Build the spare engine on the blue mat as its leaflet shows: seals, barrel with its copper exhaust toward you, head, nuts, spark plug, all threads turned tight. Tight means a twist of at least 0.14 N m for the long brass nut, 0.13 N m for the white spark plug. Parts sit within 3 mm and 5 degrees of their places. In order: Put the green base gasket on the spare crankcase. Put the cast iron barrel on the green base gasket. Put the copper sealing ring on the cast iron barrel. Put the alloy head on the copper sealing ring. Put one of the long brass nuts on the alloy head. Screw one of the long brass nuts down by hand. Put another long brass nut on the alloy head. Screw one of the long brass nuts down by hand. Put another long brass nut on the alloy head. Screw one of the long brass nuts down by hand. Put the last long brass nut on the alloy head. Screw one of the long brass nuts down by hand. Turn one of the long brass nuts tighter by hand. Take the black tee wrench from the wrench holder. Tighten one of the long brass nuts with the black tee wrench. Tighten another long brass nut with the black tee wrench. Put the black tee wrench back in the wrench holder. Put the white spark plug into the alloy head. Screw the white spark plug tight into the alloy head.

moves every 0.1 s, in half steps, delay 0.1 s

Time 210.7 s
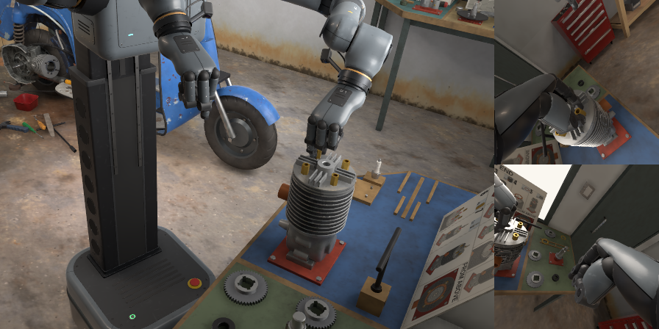C534 R489604444508599488553486416000t523543581i524547624m506544575r487541567e389549438 L549630462502600498560500580001t518466623i524443625m506455564r486457556e565584569

L498494501500500500500
Lt502490497
hold
L498498501
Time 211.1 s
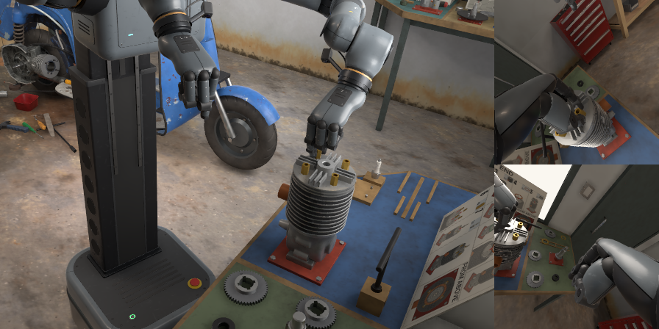C534 R489604445508599488553486416000t523543581i524547624m506544575r487541567e389549438 L549630462502600499561500580001t517466623i524443625m506455564r486457556e565584569

hold
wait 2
Lt501493498i499508497
Lt500498500i500502500
Lt500501500i500499500
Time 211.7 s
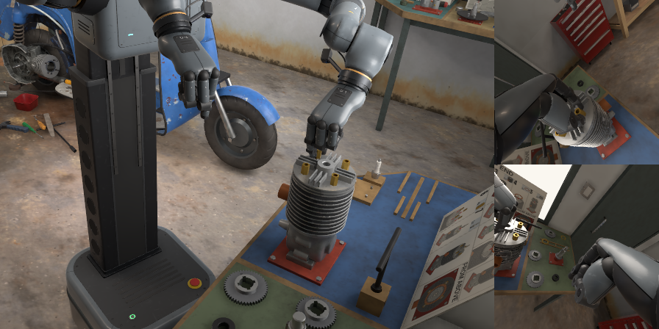C534 R489604445508599488553486416000t523543581i524547624m506544575r487541567e389549438 L549630462502600498560500580001t517466623i524443625m506455564r486457556e565584569

Lt500501500i500499500
Lt500502500i500498500
Lt501502500i500497500
Lt501503500i500497500
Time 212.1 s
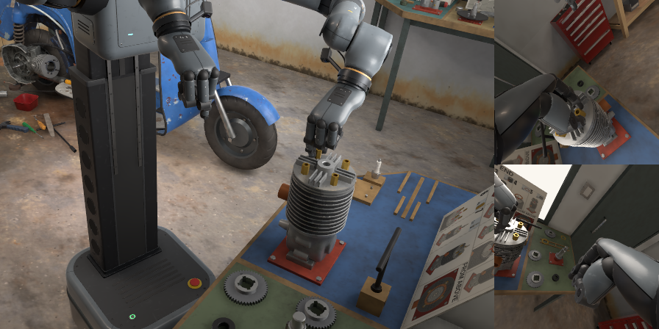C534 R489604445508599488553486416000t523543581i524547624m506544575r487541567e389549438 L549629462502600498560500580005t517469624i525440625m506455564r486457556e565584569

Lt500502500i500496500m500501503r500501502
hold
Li500496500r500501502
L500498500
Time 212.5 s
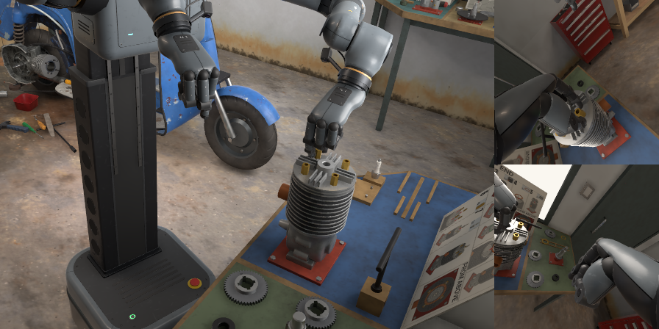C534 R489604445508599488553486416000t523543581i524547624m506544575r487541567e389549438 L549629463502600498560500580007t517471624i525438625m506456566r487458558e565584569

L500490500i500496500
L499482498
L499476498i500499500m500500502r500501502
R504500502 L498470501501498502500i500501500m500500505r500501505
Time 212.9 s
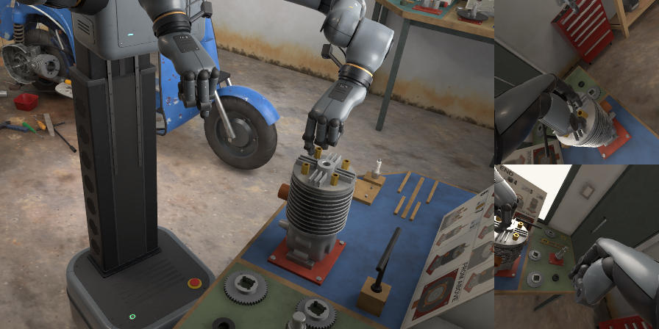C534 R489604445508599488553486416000t523543581i524547624m506544575r487541567e389549438 L549626462502600498560500580009t517471624i525434625m506456567r487458559e565582569

R512504506 L502460503501492504500i500502500m500500506r500501506
R528510511499502498500 L508458504501488504500m500500505r500501505
R552520519496504498500 L520468513500486507500m500500503r500500503
R572528526496506498500 L538484524499482508500m500500502r500500502
